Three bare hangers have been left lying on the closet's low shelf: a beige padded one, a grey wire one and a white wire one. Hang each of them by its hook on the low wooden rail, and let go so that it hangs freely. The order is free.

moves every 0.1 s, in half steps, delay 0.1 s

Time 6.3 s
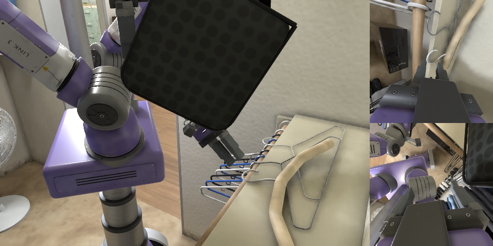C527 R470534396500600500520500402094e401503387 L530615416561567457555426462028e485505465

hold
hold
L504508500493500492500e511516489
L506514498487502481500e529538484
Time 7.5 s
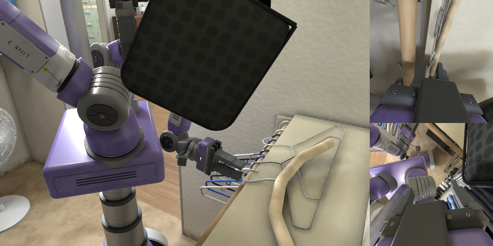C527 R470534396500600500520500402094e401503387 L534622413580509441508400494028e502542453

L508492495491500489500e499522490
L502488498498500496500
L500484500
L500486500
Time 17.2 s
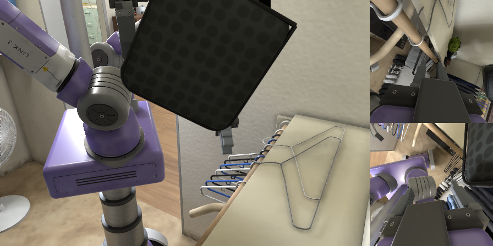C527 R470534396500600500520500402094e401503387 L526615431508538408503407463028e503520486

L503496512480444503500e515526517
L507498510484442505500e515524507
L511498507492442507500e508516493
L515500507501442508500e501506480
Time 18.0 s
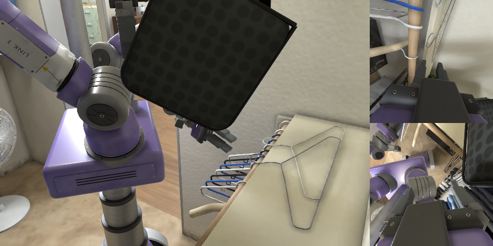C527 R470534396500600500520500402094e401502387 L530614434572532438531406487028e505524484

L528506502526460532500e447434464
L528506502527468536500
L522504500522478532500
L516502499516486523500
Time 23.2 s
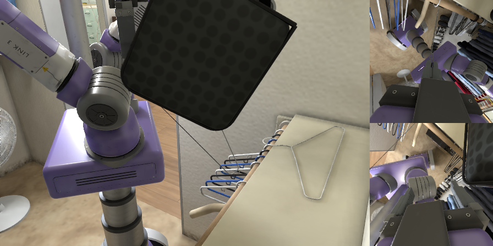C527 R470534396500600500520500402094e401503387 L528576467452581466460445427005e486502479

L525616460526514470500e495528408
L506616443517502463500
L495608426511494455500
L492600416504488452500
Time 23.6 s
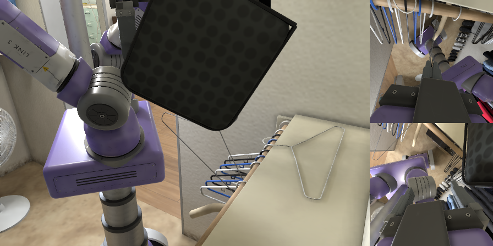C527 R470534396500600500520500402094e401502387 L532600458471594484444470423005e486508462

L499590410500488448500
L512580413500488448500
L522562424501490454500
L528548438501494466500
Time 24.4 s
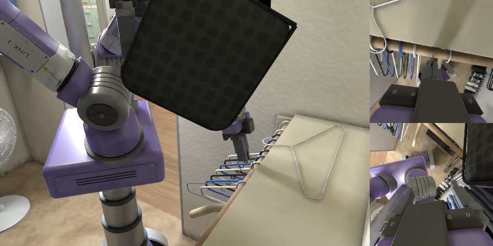C527 R470534396500600500520500402094e401503387 L539625430523596485445500416005e475512443

hold
hold
hold
L504502500
L506506498
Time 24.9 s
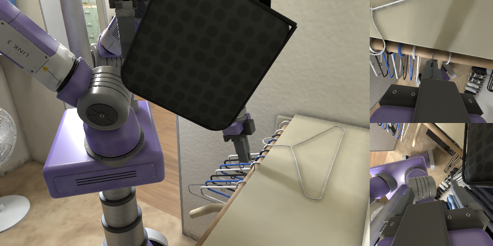C527 R470534396500600500520500402094e401503387 L539625430523596485445500416005e475513443

L508508495
L508508495
L508508495
L506508496e510506505
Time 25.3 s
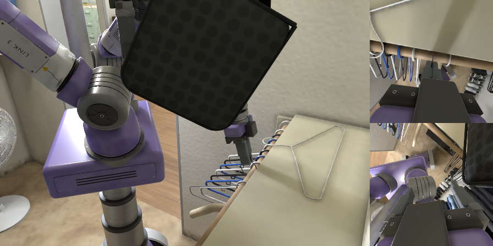C527 R470534396500600500520500402094e401503387 L540626429523596485445500416005e476515442

L506508496e510506505
L506508498e508506499
L506508496
L506510496
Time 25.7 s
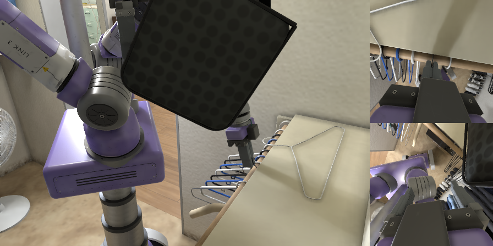C527 R470534396500600500520500402094e401503387 L542628428523596485445500416005e478516442

L506510496
L506508498
L504510498
L502510498
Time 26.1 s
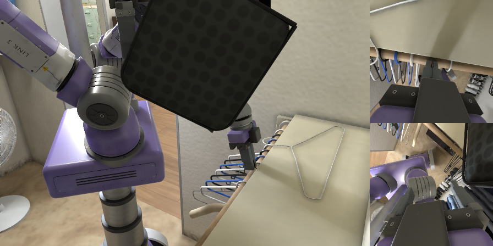C527 R470534396500600500520500402094e401502387 L543630428523596485445500416005e480518442

L502510498
L502510500500500500523
hold
L500502500
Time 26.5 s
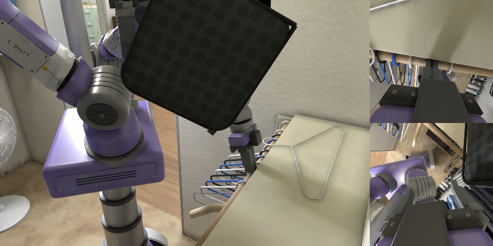C527 R470534396500600500520500402094e401502387 L543632427523596485445500416005e481519441

hold
hold
hold
hold
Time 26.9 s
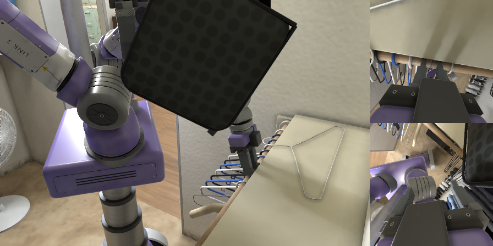C527 R470534396500600500520500402094e401502387 L543633427523596485445500416028e481520441

hold
L496482502
L490464507498500502500
L485450515491500511500
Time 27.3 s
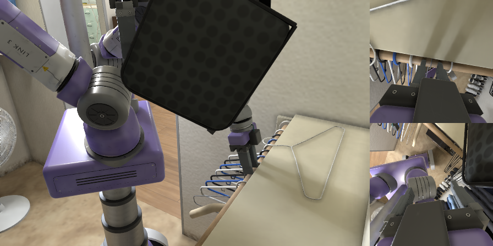C527 R470534396500600500520500402094e401502387 L543630427523596485445500416028e480519441

L482450525482498521500
L484462531468496532500
L486478533459494539500
L488484533453492538500
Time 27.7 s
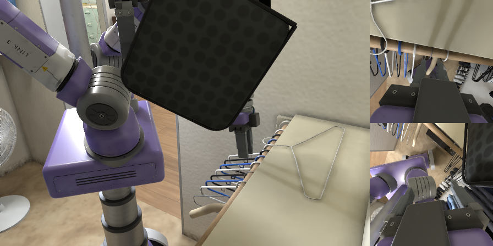C527 R470534396500600500520500402094e401502387 L539621433506595469449476417028e482511452

L488484533450488532500
L486486533448482526500
L488486531445478522500
L492488531447474516500
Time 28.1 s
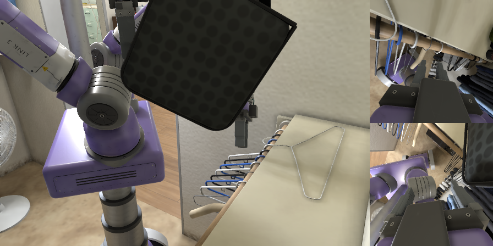C527 R470534396500600500520500402094e401502387 L537618440492577437467438429028e495513473

L496488530449468512500
L496490528452464508500
L498490526456458505500
L500492524462454503500
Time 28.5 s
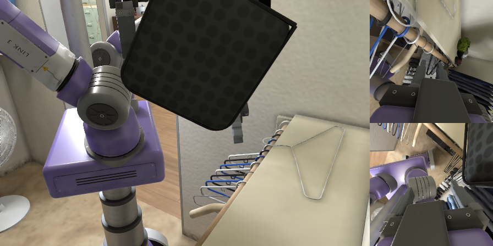C527 R470534396500600500520500402094e401502387 L536616446505549413488414451028e502518493

L504494524468450500500
L507494520474446500500
L509494517480442501500
L513496517488440503500
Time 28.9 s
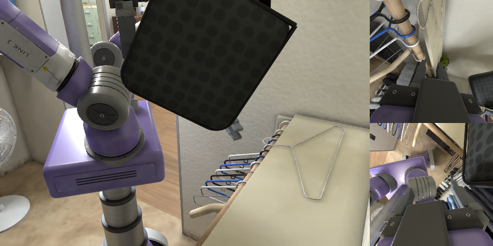C527 R470534396500600500520500402094e401502387 L537614451539529413503405470028e503523506

L517498517494440506500e502504494
L523500514501440512500e500492474
L527502512505442516500e497480458
L531504514512444523500
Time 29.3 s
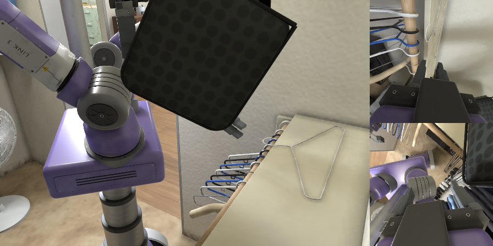C527 R470534396500600500520500402094e401503387 L541614454571530436521405478028e503523507

L533506514514448529500
L537506513517454535500
L539506511517462539500
L533504508513474537500
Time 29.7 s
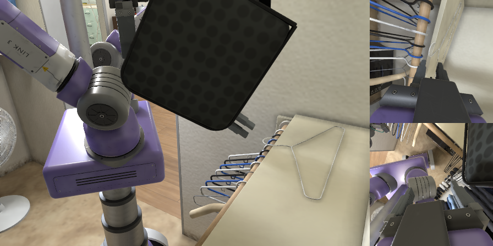C527 R470534396500600500520500402094e401503387 L548615456579552468548415480028e499514496

L524502504508486529500
L514502505505494516500
L504500502502498506500
hold
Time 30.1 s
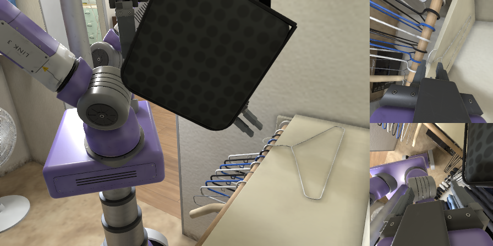C527 R470534396500600500520500402094e401503387 L553616457571567478564426480028e493507491

hold
L502506500497500488500
L506514500492500477500
L508524499489500465500
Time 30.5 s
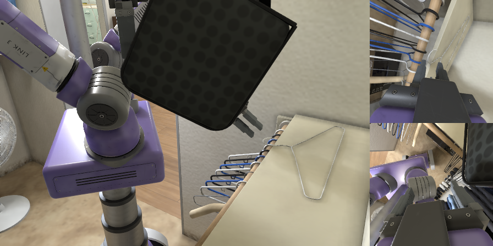C527 R470534396500600500520500402094e401503387 L553616457575563478560422482028e494508491

L512526497487502457500
L512524495486502451500e565608487
L514518495484500449500e557616482
L518510495484500451500
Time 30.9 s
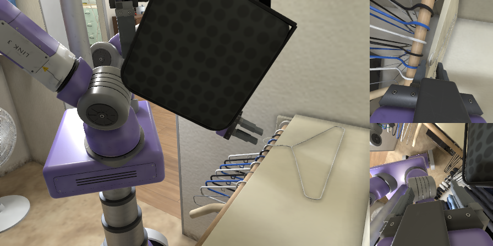C527 R470534396500600500520500402094e401503387 L555621456590534472533406490028e506525490

L522504494487500455500
L518500495489500465500
L512500497492500475472
L508498499497500484500
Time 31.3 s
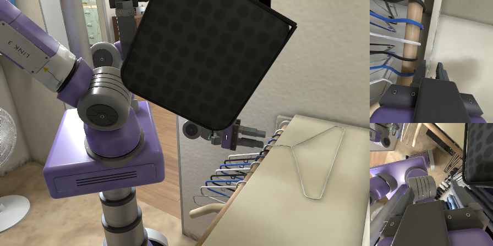C527 R470534396500600500520500402094e401503387 L559622455595505470504400499028e513546487

L504498500500500494500
L502496500
hold
L500498500
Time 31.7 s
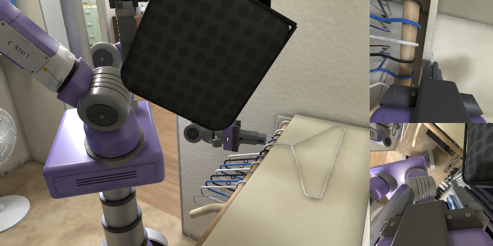C527 R470534396500600500520500402094e401503387 L560622455595500470500400500006e514549487

hold
L500498500
hold
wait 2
L498480500500502500500
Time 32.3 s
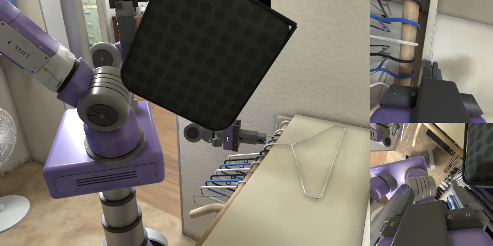C527 R470534396500600500520500402094e401503387 L560621455595500470500400500005e514549487

L496458502504504500500
L492432505510514501500e479418508
L488416507518526501500e465392511
L484412507524538500500
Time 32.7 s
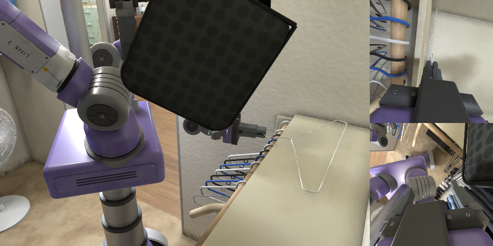C527 R470534396500600500520500402094e401503387 L559613455594502466500400496005e511539488

L479420510530544502500
L473432512534548501500
L471444512536550499500
L469452510536552497500e437428521
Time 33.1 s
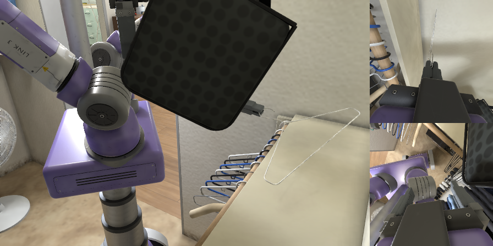C527 R470534396500600500520500402094e401503387 L555596457579512440497403476005e499515494

L467458512536552497500
L461462513536550499500
L459466513536550497500
L455468511536550497500
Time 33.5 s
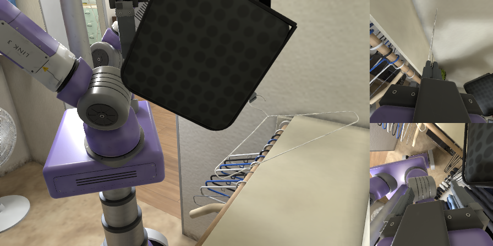C527 R470534396500600500520500402094e401503387 L547587460553530421482413455005e486501499

L451472512536552497500
L447476512536552495500e461474489
L445478512536552495500
L440482508536552495500
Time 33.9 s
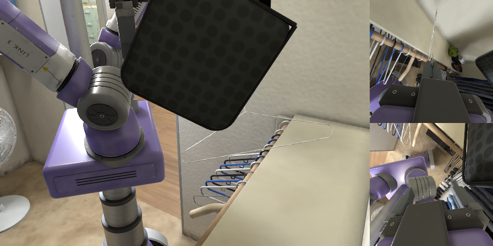C527 R470534396500600500520500402094e401503387 L537581464524551418460428443005e476494499

L438486507536550495500
L436494501536550495500
L432502497536550495500
L429514487538550495500
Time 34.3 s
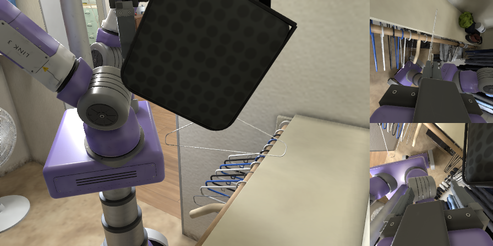C527 R470534396500600500520500402094e401503387 L525578466499572430437445445005e468489496

L428528475540546495500
L437552457538536495500
L447574438532522496500
L466588422526508496500
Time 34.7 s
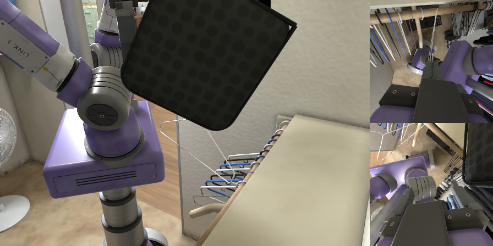C527 R470534396500600500520500402094e401503387 L511584461484588456419463455005e461486489

L484592415520496495500
L497590408514484493500
L509582401511476491500
L524568396513470487500
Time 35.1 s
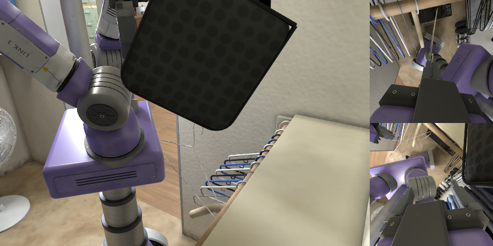C527 R470534396500600500520500402094e401503387 L506603443488595470418473449005e464491469

L536556391515464483500
L545548396510460479500
L550544410506462475500
L551540428504468478500
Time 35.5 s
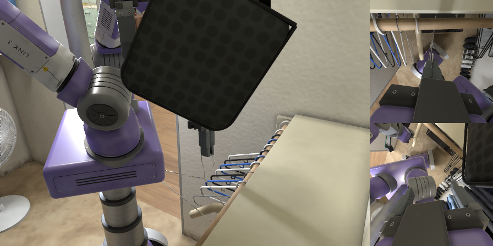C527 R470534396500600500520500402094e401503387 L512616422505598480431489429005e462502446

L548534442503476482500
L543524459501484486500
L536516471499490492500
L521506484
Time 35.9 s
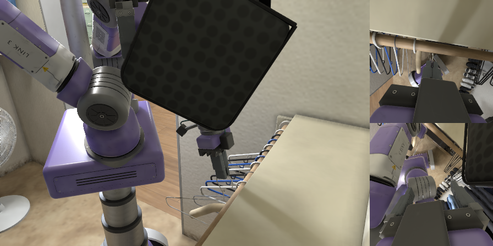C527 R470534396500600500520500402094e401503387 L521624409522596485444499417005e458514432

hold
hold
hold
hold
L504504498
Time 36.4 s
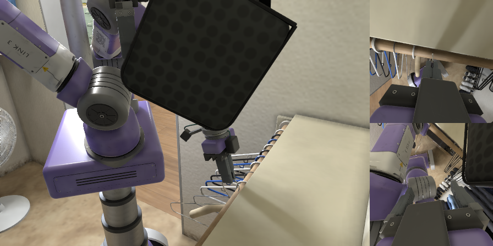C527 R470534396500600500520500402094e401503387 L524625407523596485446500416005e458516430

L506506496
L508508495
L508508495e510504501
L506508496
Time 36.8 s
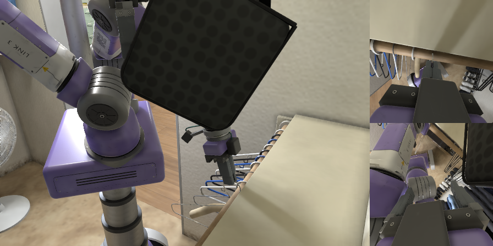C527 R470534396500600500520500402094e401503387 L525626406523596485445500416005e459517429

L506508498
L506508496
L506508496
L506508496
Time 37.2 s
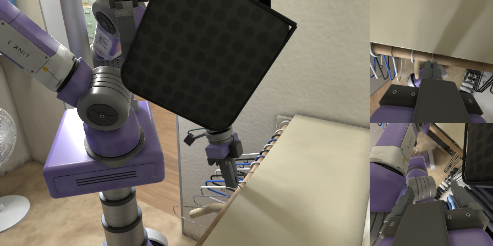C527 R470534396500600500520500402094e401503387 L526627406523596485445500416005e461519429

L506510496
L506510498
L506510498
L504510498
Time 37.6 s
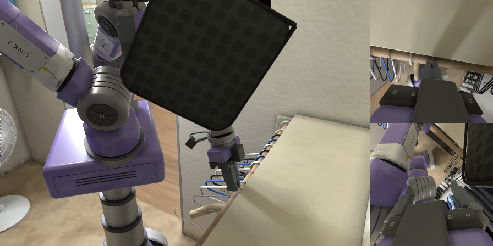C527 R470534396500600500520500402094e401503387 L528629405523596485445500416005e462521428

L502510498
L502510500
L502510500500500500523
hold
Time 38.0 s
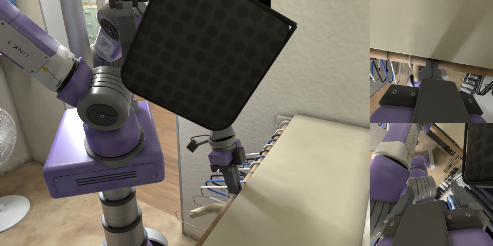C527 R470534396500600500520500402094e401503387 L528632404523596485445500416005e464522428

hold
L500500500
hold
hold
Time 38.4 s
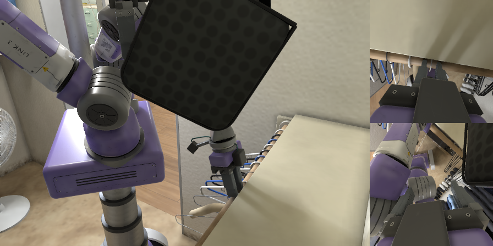C527 R470534396500600500520500402094e401503387 L528632404523596485445500416028e464523428

hold
hold
hold
hold
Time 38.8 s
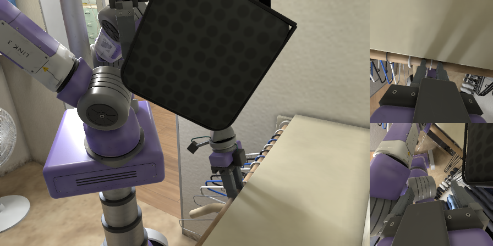C527 R470534396500600500520500402094e401503387 L528632404523596485445500416028e464523428

hold
hold
hold
L496484502
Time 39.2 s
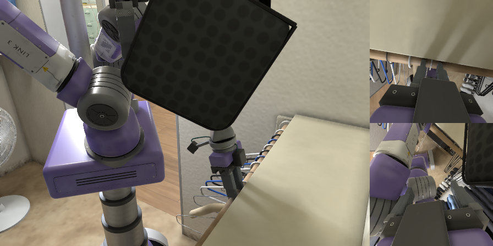C527 R470534396500600500520500402094e401503387 L528632404523596485445500416028e464523428

L492464507
L491440519
L494428533
L506428548
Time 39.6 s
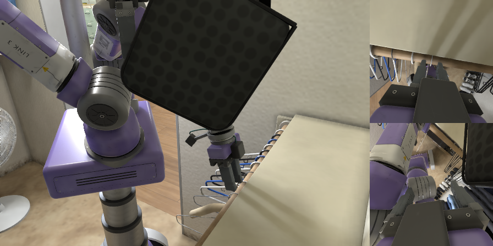C527 R470534396500600500520500402094e401503387 L527626406523596485445500416028e461518430

L514436555e495452540
L513450547e501462534
L508466533e500476522
L505484516
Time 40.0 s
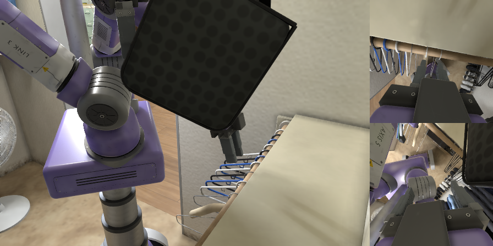C527 R470534396500600500520500402094e401503387 L529612416523596484445499416028e459508437

hold
L502500500
hold
hold
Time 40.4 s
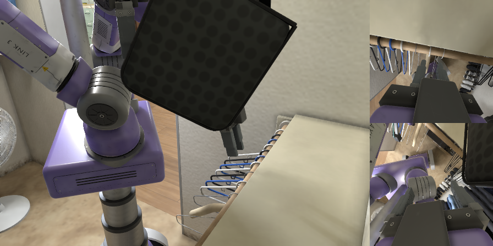C527 R470534396500600500520500402094e401502387 L530610418523596485445500416028e459507438

hold
hold
hold
hold
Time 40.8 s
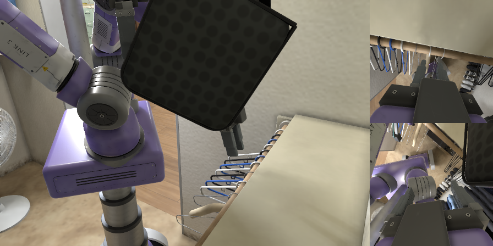C527 R470534396500600500520500402094e401502387 L530610418523596485445500416028e459507438

hold
hold
hold
hold
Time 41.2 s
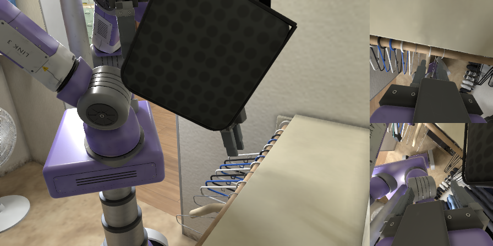C527 R470534396500600500520500402094e401502387 L530610418523596485445500416028e459507438

done
